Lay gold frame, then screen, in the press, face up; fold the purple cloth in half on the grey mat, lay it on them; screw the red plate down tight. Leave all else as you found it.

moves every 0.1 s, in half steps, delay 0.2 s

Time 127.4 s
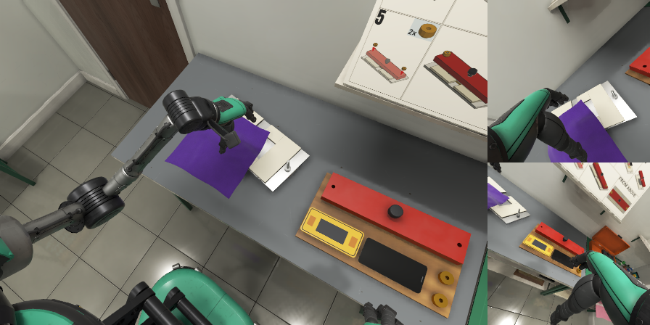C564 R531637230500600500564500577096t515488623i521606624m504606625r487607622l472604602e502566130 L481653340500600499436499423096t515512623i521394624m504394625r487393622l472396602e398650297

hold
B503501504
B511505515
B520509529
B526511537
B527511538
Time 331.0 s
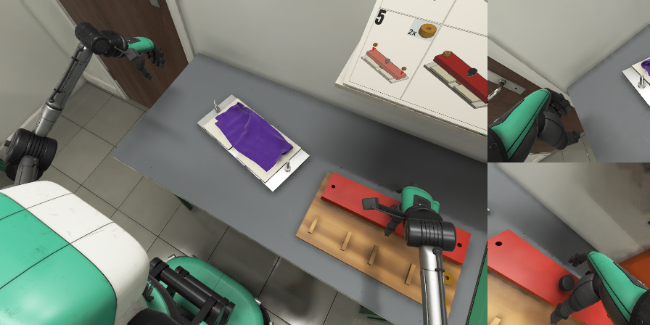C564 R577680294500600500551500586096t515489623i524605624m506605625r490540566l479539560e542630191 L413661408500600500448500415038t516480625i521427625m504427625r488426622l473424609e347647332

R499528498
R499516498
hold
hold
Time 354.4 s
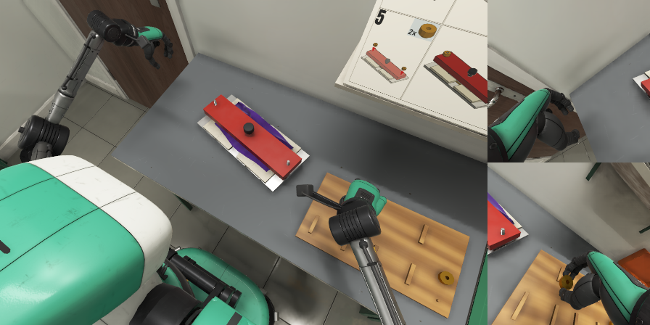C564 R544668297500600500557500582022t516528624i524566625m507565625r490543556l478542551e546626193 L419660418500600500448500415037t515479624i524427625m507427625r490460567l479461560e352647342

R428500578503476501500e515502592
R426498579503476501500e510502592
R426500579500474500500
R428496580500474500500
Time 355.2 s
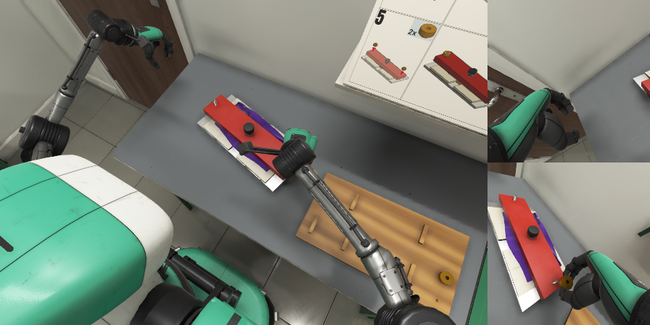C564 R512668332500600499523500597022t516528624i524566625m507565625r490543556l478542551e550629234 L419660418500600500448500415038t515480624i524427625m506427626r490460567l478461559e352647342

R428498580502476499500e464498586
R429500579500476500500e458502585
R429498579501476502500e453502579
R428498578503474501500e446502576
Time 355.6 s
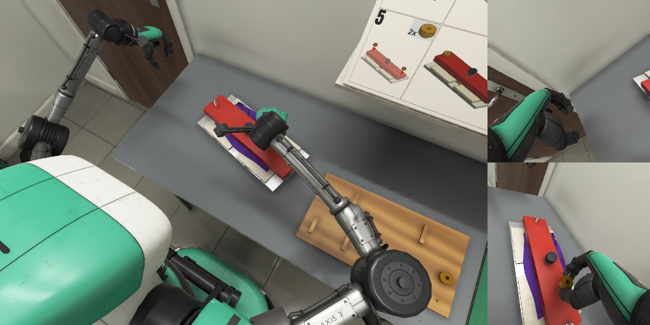C564 R496668348500600500505500600022t516528624i524566625m507565625r490543556l478542551e543629254 L419660418500600500448500415038t515480624i524427625m506427626r490460567l478461559e352647342

R428498578503474501500e439500573
R433500574503478501500
R441502568503482501500
R449506558502488499500
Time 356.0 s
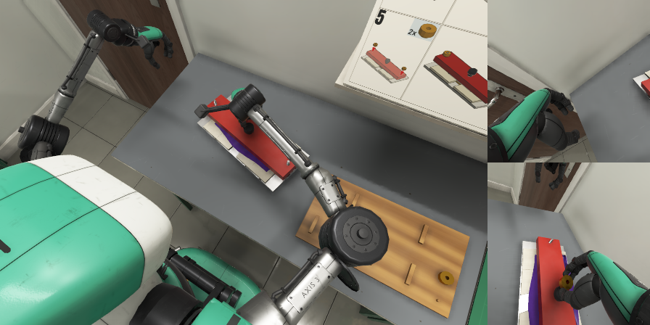C564 R481668365500600499486501599022t516528624i524566625m507565625r490543556l478542551e531629271 L419660418500600500448500415038t515480624i524427625m506427626r490460567l478461559e352647342

R455508552503494501500
R457512548
R459514547
R462514545e442494531
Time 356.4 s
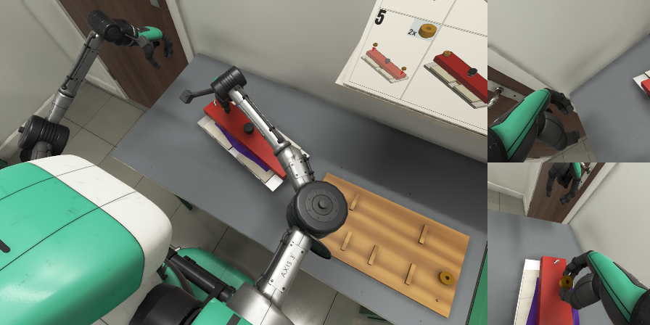C564 R468669378500600499476501597022t516528624i524566625m507565625r490543556l478542551e518630282 L419660418500600500448500415038t515480624i524427625m506427626r490460567l478461559e352647342

R468512539e449484524
R481508526e466486517
R493502511
hold
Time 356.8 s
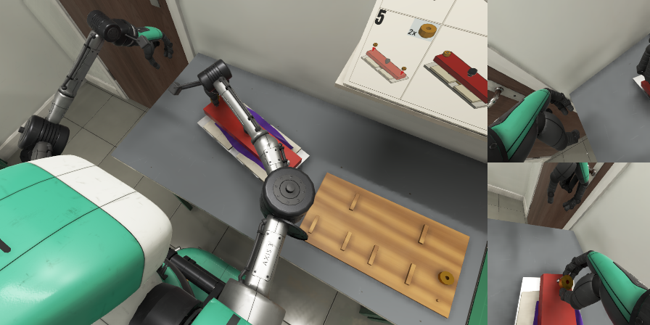C564 R460673387500600499476500597022t516528624i524566625m507565625r490543556l478542551e505629289 L419660418500600500448500415038t515480624i524427625m506427626r490460567l478461559e352647342

R502498499502500499500
hold
hold
hold
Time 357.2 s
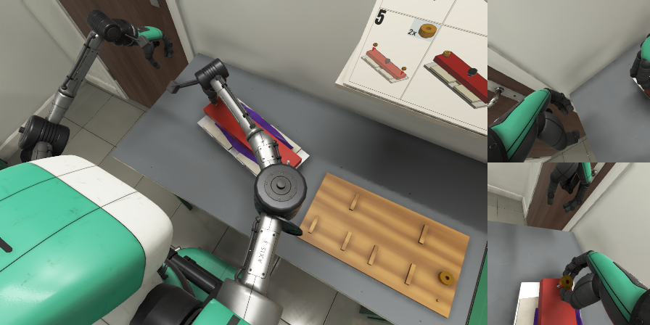C564 R459673389500600500476500597022t516528624i524566625m507565625r490543556l478542551e503628290 L419660418500600500448500415038t515480624i524427625m506427626r490460567l478461559e352647342

hold
Rt500510498
R503500501
hold
R500498500
hold
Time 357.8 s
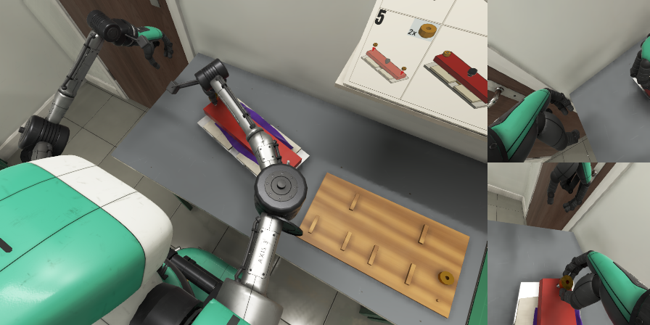C564 R459673389500600500476500597022t515528624i524565625m507565625r490543556l478542551e503628290 L419660418500600500448500415038t515480624i524427625m506427626r490460567l478461559e352647342

hold
R498498497
R497500492
R496500490
R496498490
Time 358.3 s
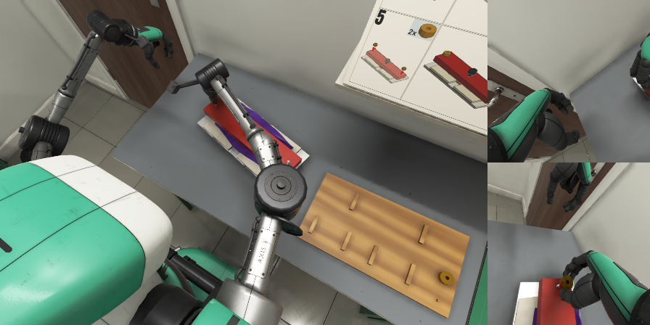C564 R459673389500600500476500597022t515528624i524565625m507565625r490543556l478542551e503628290 L419660418500600500448500415038t515480624i524427625m506427626r490460567l478461559e352647342

R497500492
R500504496
R499508498
R499508498
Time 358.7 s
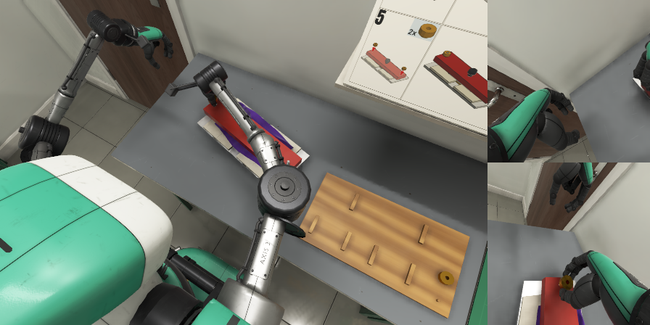C564 R458673387500600501476499597022t515528624i524565625m507565625r490543556l478542551e505628289 L419660418500600500448500415038t515480624i524427625m506427626r490460567l478461559e352647342

R499508498
R500508500
R500508500
R500498500
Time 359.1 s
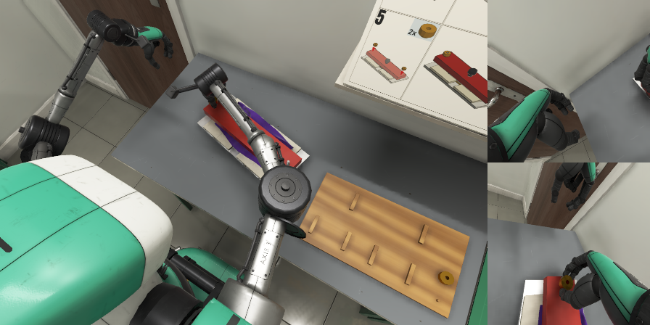C564 R458675387500600501476500597022t515528624i524565625m507565625r490543556l478542551e505629289 L419660418500600500448500415038t515480624i524427625m506427626r490460567l478461559e352647342

hold
hold
hold
hold
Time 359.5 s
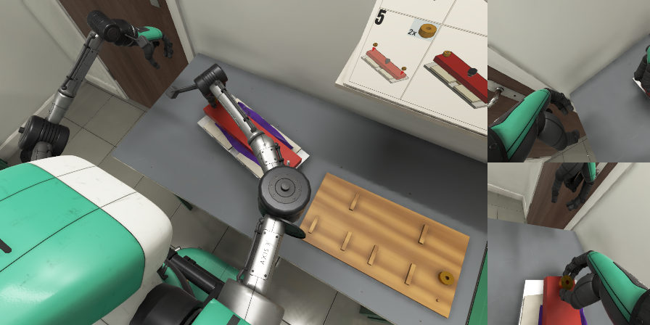C564 R458675387500600501476500597022t515528624i524565625m507565624r490543556l478542551e505629289 L419660418500600500448500415038t515480624i524427625m506427626r490460567l478461559e352647342

hold
R500494500
R501490502t501511497m499496499
R502490503
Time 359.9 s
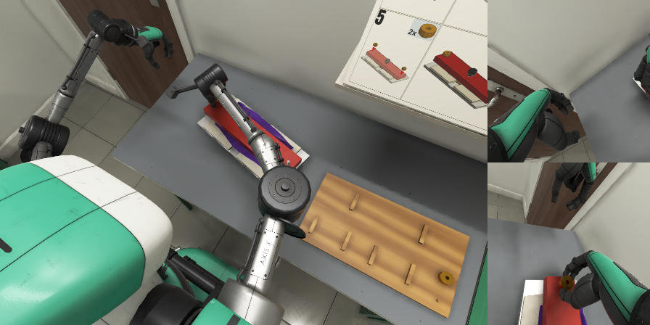C564 R458675387500600501476500597022t515528624i524565625m507565624r490543556l478542551e505629289 L419660418500600500448500415038t515480624i524427625m506427626r490460567l478461559e352647342

R506494506
R507498507
R506500506
R502500503
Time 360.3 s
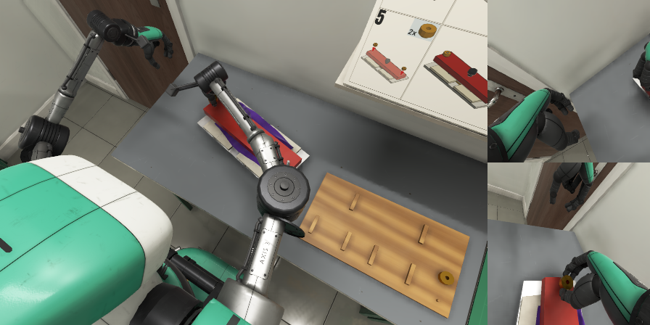C564 R459673388500600500476500597022t515528624i524566625m506565625r490543556l478542551e504628289 L419660418500600500448500415038t515480624i524427625m506427626r490460567l478461559e352647342

hold
hold
hold
hold
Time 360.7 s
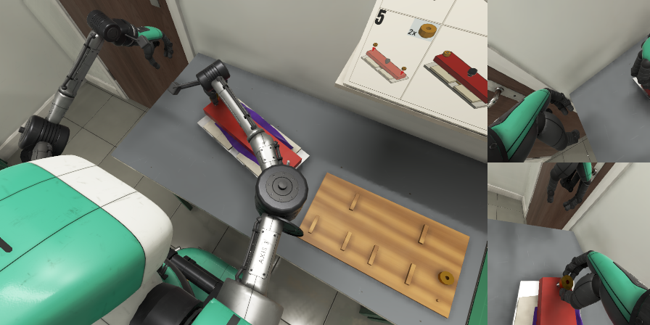C564 R459674389500600500476500597022t515528624i524566625m506565625r490543556l478542551e504629289 L419660418500600500448500415038t515480624i524427625m506427626r490460567l478461559e352647342

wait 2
R499500498
R499504498
R499508498
R500510500
R500510500
R499498498
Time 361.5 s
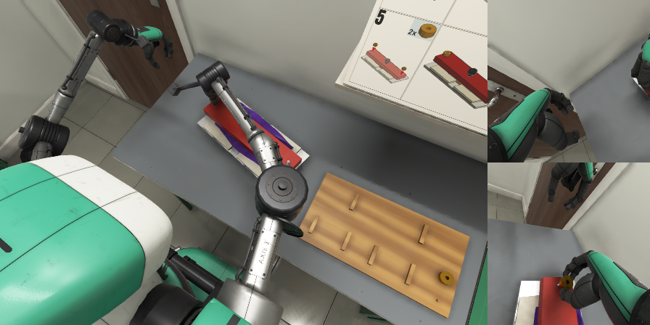C564 R459675389500600500476500597022t515528624i524566625m506565625r490543556l478542551e504629289 L419660418500600500448500415038t515480624i524427625m506427626r490460567l478461559e352647342

hold
hold
hold
hold
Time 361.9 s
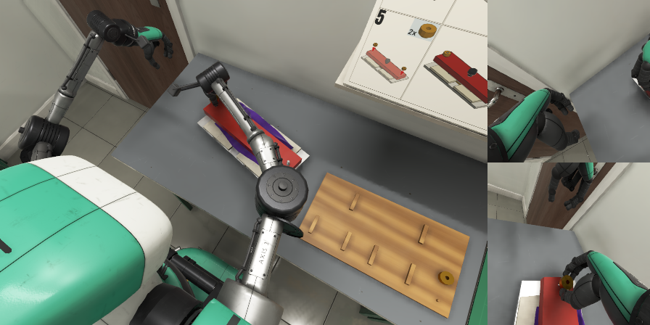C564 R459675389500600500476500597022t515528624i524566625m506565625r490543556l478542551e504629289 L419660418500600500448500415038t515480624i524427625m506427626r490460567l478461559e352647342

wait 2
R499498503
hold
R498500501
R497502499
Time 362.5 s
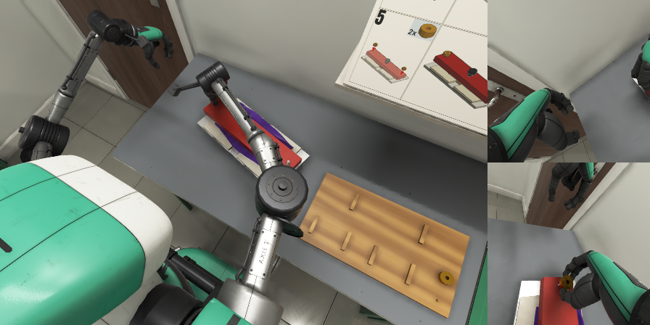C564 R459675389500600500476500597022t515528624i524566625m506565625r490543556l478542551e503629289 L419660418500600500448500415038t515480624i524427625m506427626r490460567l478461559e352647342

R500506500
R500508500
R500508500
R499508498
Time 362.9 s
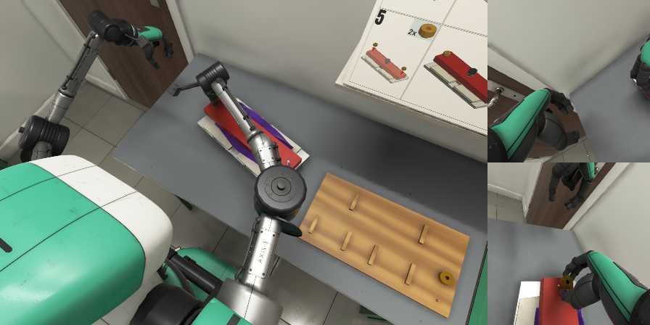C564 R459675389500600500476500597022t515528624i524566625m506565625r490543556l478542551e503630290 L419660418500600500448500415038t515480624i524427625m506427626r490460567l478461559e352647342

R499510498
R500508500
R500506500
R500504500
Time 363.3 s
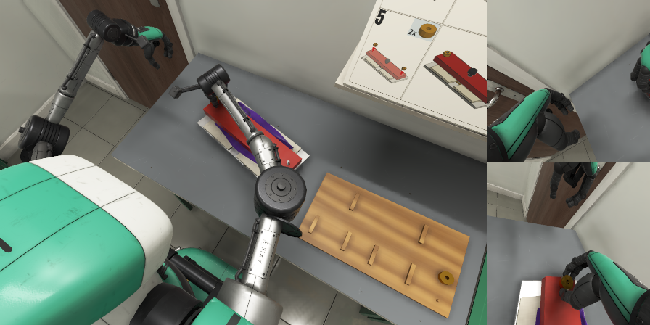C564 R459678389500600500476500597022t515528624i524566625m506565625r490543556l478542551e503631290 L419660418500600500448500415038t515480624i524427625m506427626r490460567l478461559e352647342

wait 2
R500504500t501508498i499496499m500497499
Rt500502500i500499500m500499500
R500502500t500499500i500501500m500501500
Rt500499500i500502500m500502500
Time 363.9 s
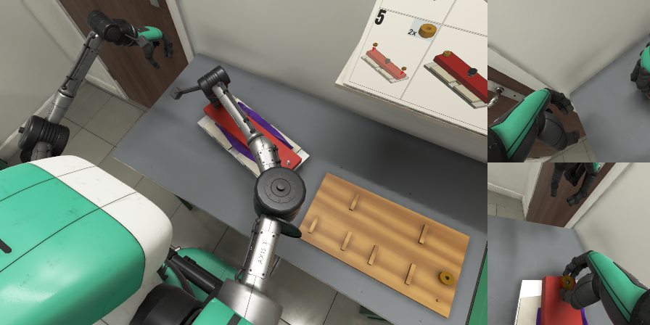C564 R459679389500600501476499597022t515528624i524566625m506565625r490543556l478542551e503631290 L419660418500600500448500415038t515480624i524427625m506427626r490460567l478461559e352647342

Rt500498500i500502500m500502500
Rt500498500i500503500m500503500
Rt500494500i500506500m500506500r500499502l500499501
Rt500493500i500507500m500507500r500499504l501498503
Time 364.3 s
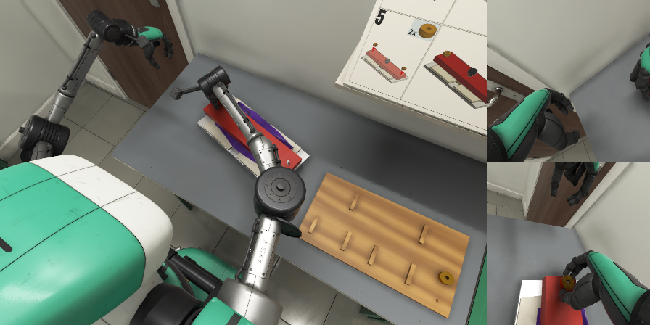C564 R459679389500600500476500597027t514526624i524568625m506567625r490543556l478542551e503632290 L419660418500600500448500415038t515480624i524427625m506427626r490460567l478461559e352647342

Rm500506500l501498506
Rt501497500r500499506
Rm501501500r500500504
Rr500501503l500500502
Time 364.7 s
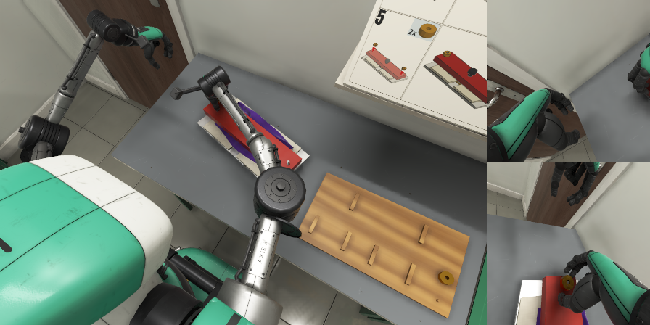C564 R459679389500600500476500597041t514519624i524575625m506575625r490541560l479540555e503632290 L419660418500600500448500415038t515480624i524427625m506427626r490460567l478461559e352647342

Rr500500502l500500502
hold
R501494497 L502496499500498500500
R504478495r500499501 L506488494500492500500
R513462487500502500500 L513484490500484500500
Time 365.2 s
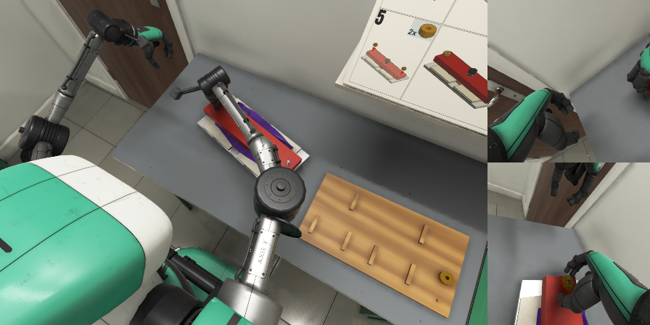C564 R459679389500600500476500597042t515518624i524575625m507575625r490541565l478540559e503632290 L419660418500600500448500415038t515480624i524427625m506427626r490460567l478461559e352647342

R537464465500504500500 L519490486500472500500
R561474443500506500500r500500501e584486457 L524500482500466500500
R574480430500506500500e592486447 L528504480500462500500
R577482426498506501500e589490438 L528504480500462500500
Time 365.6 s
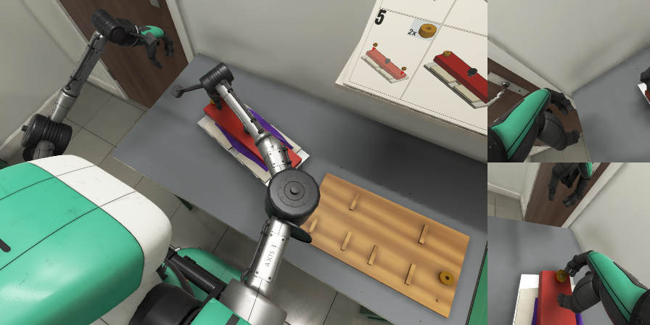C564 R464672384501600501478499598042t515518624i524575625m507575625r490540565l478540559e509629287 L422658416500600500462500408038t515480624i524427625m506427626r490460567l478461559e354647343

R577486424498506501500e583496432 L528504480500462500500
R578488425498508501500e575496427 L526504481500462500500
R578494425497508499500e567498426 L525504480500464500500
R578498425497508499500e561500420 L525504480500464500500
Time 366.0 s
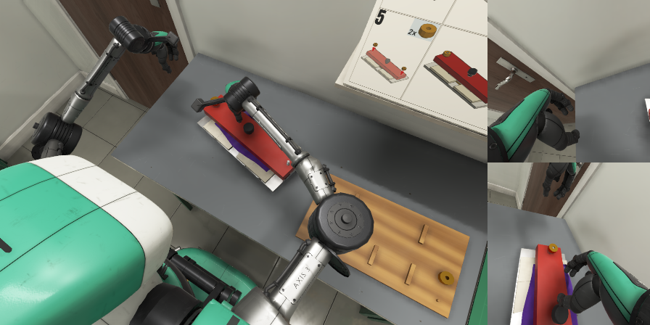C564 R480669369500600502483498599042t515518624i524575625m507575625r490540566l478540559e528627274 L428659412500600500489500401038t515480624i524427625m506427626r490460567l478461559e360649344

R578500425498508501500e554502417 L526504481500462500500
R578500425498508501500 L526504481500462500500
R577500424498508501500 L526506481498464501500
R577500424497506499500 L526504481498464501500
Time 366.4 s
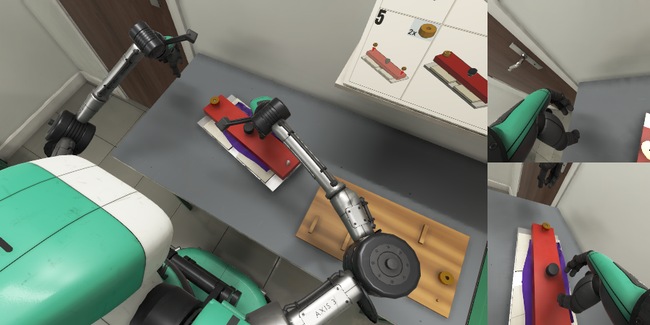C564 R497668353500600502489498599042t515518624i524575625m507575625r490540566l478540559e541627257 L433660408500600500517500401038t515480624i524427625m506427626r490460567l478461559e368650346

R578500425497506499500 L530504479500462500500e532468513
R578500425498508501500 L530504479500464500500e511426521
R578500425498508501500 L523504481500464500500e505408520
R578500425498508501500 L523506481499462498500e518412514
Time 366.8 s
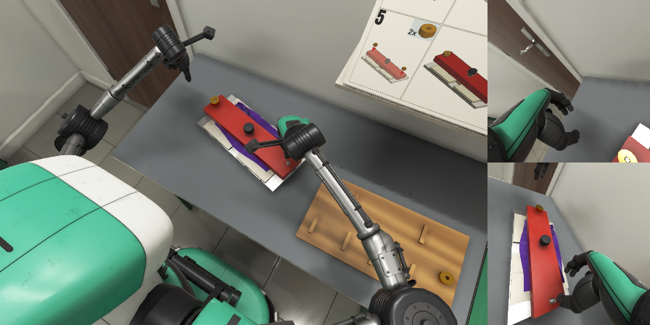C564 R514668337500600501495499600042t515518624i524575625m507575625r490540566l478540559e549628238 L439661403500600500543500410038t515480624i524427625m506427626r490460567l478461559e377648349

R578500425497508499500 L526506481497462499500e531420509
R578500425497508499500 L526506481497462499500e540430503
R577500426498508501500 L526506481498462501500e547438499
R577498426500508500500 L525504480500462500500e549446495
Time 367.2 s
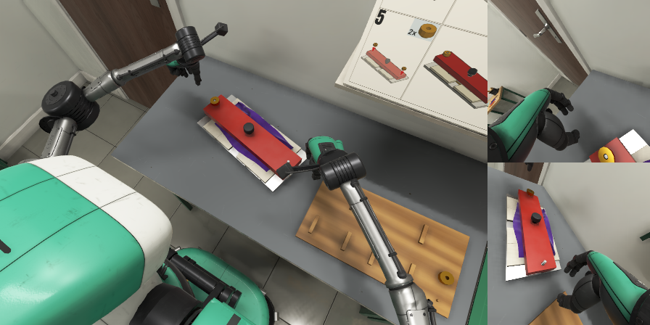C564 R531669321500600501501499600042t515518624i524575625m507575625r490540566l478540559e551628217 L445662399500600500566500425038t515480624i524427625m506427626r490460567l478461559e381630352

R577500426498508501500 L527504479500464500500e550456493
R578498428498508501500 L526502481500464500500e552460489
R579500427497508499500 L526506481500462500500e555468487
R579498427499508498500 L526504481499462498500e554474485
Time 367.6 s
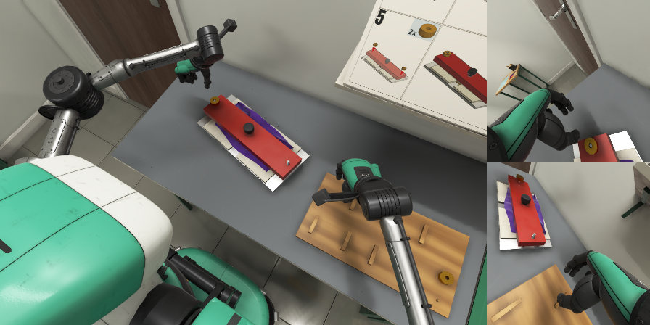C564 R547668306500600500507500600042t515518624i524575625m507575625r490540566l478540559e548627199 L450663395500600500584500446038t515480624i524427625m506427626r490460567l478461559e391618351

R577500426500508500500 L525504480497464499500e555476482
R577500426500508500500 L526504481498464501500e555482478
R577500426498508501500 L524510482500466500500e554490481
R578500425498508501500 L521516485500470500500e545496481
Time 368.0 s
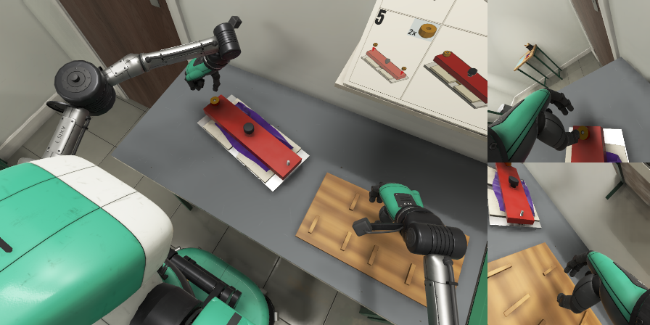C564 R564668290500600501513499599042t515518624i524575625m507575625r490540566l478540559e542626186 L456664391500600500596500472038t515480624i524427625m506427626r490460567l478461559e402612348

R575502427499508498500 L511524491500482500500e529500489
R571506432499508498500 L504528495e513500494
R560512441 L499518498
R552516451500502500500
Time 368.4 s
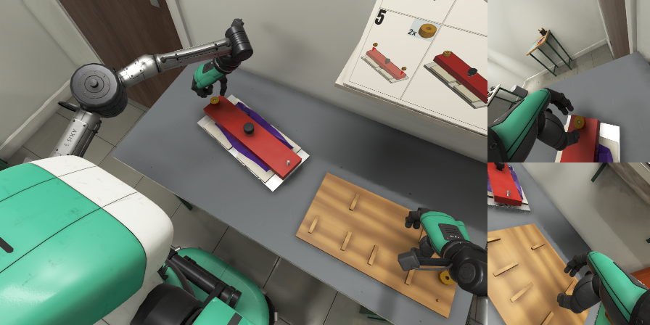C564 R580669274500600500518500598042t515518624i524575625m507575625r490540566l478540559e537625178 L459669389500600500599500490038t515480624i524427625m506427626r490460567l478461559e412611344

R545526455500502500500
R543532459
R540534461
R538534462
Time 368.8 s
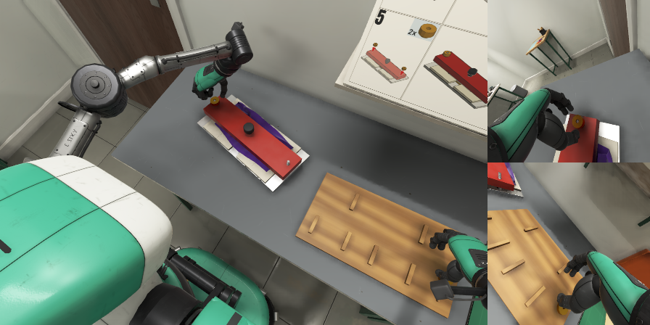C564 R592674264500600500520500598042t515518624i524575625m507575625r490540566l478540559e536625176 L459670389500600500599500489038t515480624i524427625m506427626r490460567l478461559e412611344

R534530467
R526522474 L500500500
R515512486
hold
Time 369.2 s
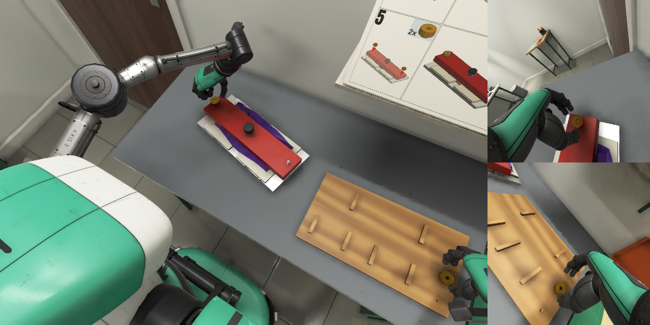C564 R599680257500600500520500598042t515518624i524575625m507575625r490540566l478540559e536625176 L459670389500600500599500489038t515480624i524427625m506427626r490460567l478461559e412611344

hold
hold
hold
hold
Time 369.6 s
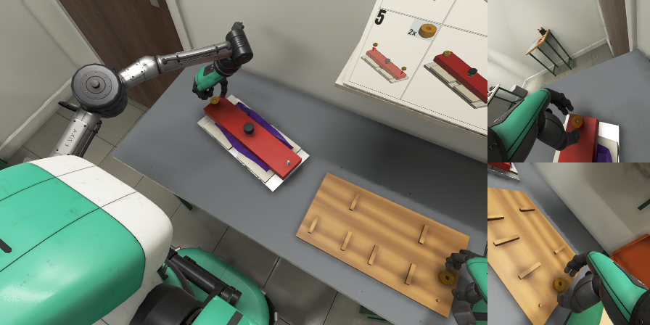C564 R601681255500600500520500598042t515518624i524575625m507575625r490540566l478540559e536625176 L459670389500600500599500489038t515480624i524427625m506427626r490460567l478461559e412611344

R497500499
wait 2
R500500500 L498500501
R498510501 L496508500
R497522502 L494518501
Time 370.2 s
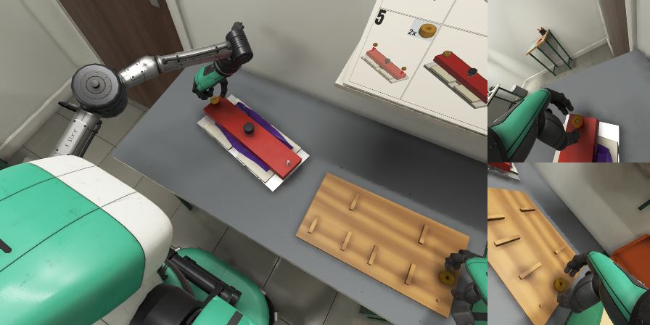C564 R600681255500600500520500598042t515518624i524575625m507575625r490540566l478540559e536625176 L459670389500600500599500489038t515480624i524427625m506427626r490460567l478461559e412611344

R497526502 L494526501498500501500
R498526501 L496526500
R500522500 L498524501
R500518500 L500520500
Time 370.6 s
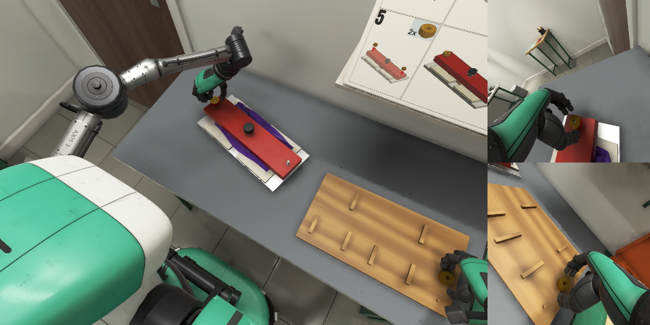C564 R600686256500600500520500598042t515518624i524575625m507575625r490540566l478540559e536626176 L458674389500600500599500489038t515480624i524427625m506427626r490460567l478461559e412613345

R500510500 L499512498
hold
hold
hold
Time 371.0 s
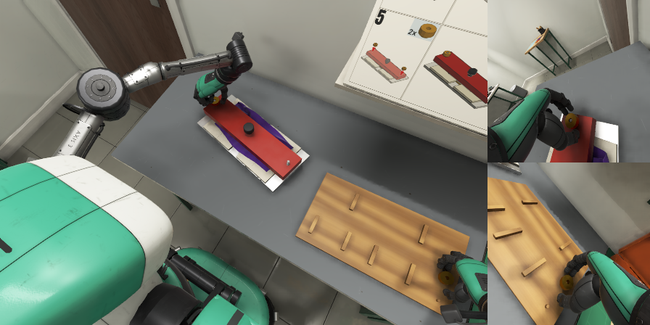C564 R600689256500600500520500598042t515518624i524575625m507575625r490540566l478540559e537626177 L458678389499600500599501489038t515480624i524427625m506427626r490460567l478461559e412615345

Rt500505500i500495500m500496500 Lt500496500i500504500m500506500
hold
Rt500505500i500495500m500496500 Lt500496500i500504500m500506499
Rt500504500i500495500m500496500 Lt500497500i500504500m500506499
Rt500504500i500495500m500496500 Lt500497500i500504500m500505500
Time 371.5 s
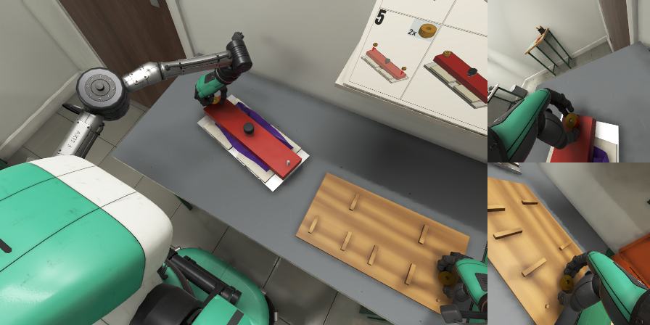C564 R600689256500600500520500598035t515522624i524572625m507572625r490540566l478540559e537626177 L458678389499600500599500489031t515477624i524430625m506431626r490460567l478461559e412615345

Rt500504500i500495500m500496500 L500500500t500496500i500504500m500504500
Rt500504500i500495500m500496500 Lt500501500i500504500m500499500
Rt500504500i500501500m500501500 Li500504500
Rt500503499i499498499m500499499 Lt500497500i500501500m500502500r500500499
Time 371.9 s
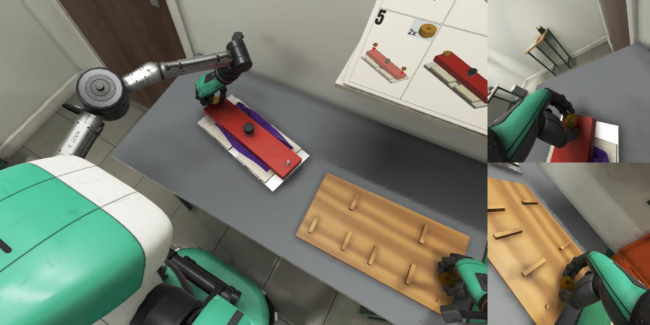C564 R600689256500600500520500598025t515527625i524566626m507567625r490540566l478540559e537626177 L458678389500600500599500489024t515475624i524435625m506436625r490460567l478461559e412615345

Rt500507498i499496499m500497499r500500498l501500499 Lt501492499i499502499m500505499r500500498l501500499
Rt501510497i499493498m499494498r500500497l501500497 Lm500504499r500500497l501499497
Rr500500497 Lt501492498i499503499r500500497
Rt501510497i499493498m500494498r500500497l500500498 Li500504499m500504498r500500497l501500497
Rr500500497l500500498 Lr500500497l500500498
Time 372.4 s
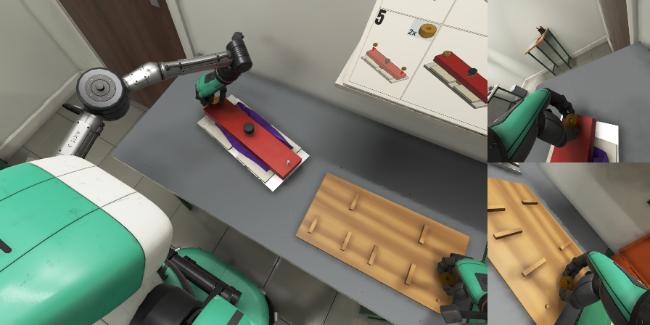C564 R600689256500600500520500598023t515528624i524566625m506567625r490540564l479540558e537626177 L458678389499600500599500489023t515474624i524435625m506437625r490460565l479461558e412615345

Rt500510498i499494499r500500497l500500498 Lt500492498r500500497l500500498
Rr500500497l501501498 Li499504499r500500497l500499498
Lr500499497l500499498
R497488502500498500500r500501497l500501498 Lm500505499r500499497l500499498
